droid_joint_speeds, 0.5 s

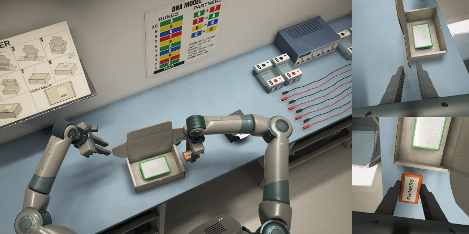R joints 94 32 -82 111 96 -98 -12, 548 -123 124, 0 -1 -100, 100 2 0, 45. L joints 91 48 -69 89 112 -90 -44, 642 230 218, 1 -50 -87, -100 -1 0, 30. Torso joints 611. Base. Camera -129 261 1685, 48 -21 -85, -32 -94 5

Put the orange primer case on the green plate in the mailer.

[-0.01, -0.55, -0.04, -0.36, -0.06, 0.04, 0.18, 0.68, -0.02, 0.01, 0.00, 0.02, -0.01, 0.02, 0.00, 0.77, 0.011, 0.000, 0.000, 0.000]
